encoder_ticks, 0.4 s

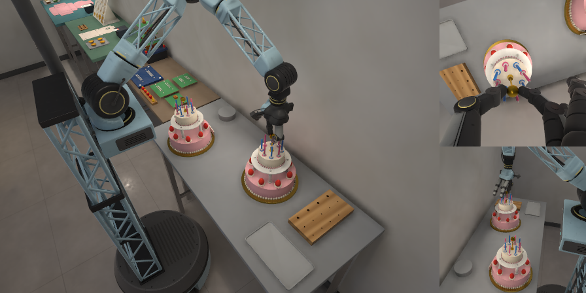R joints -8 51 -58 108 -123 -59 28, 589 -326 297, 2 9 -100, 29 95 10, 21, tips 0 -24 176, 30 111 168, 0 21 178, -30 110 167. Torso joints 765. Camera 21 -992 1075, 32 65 -69, 86 -50 -8
1960,2625,1387,3280,649,1376,2370,21,0,-24,176,30,111,168,0,21,178,-30,110,167,765

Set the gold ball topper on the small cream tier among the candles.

1963,2631,1393,3281,656,1381,2366,6,0,-20,175,30,111,168,0,15,177,-30,110,167,765
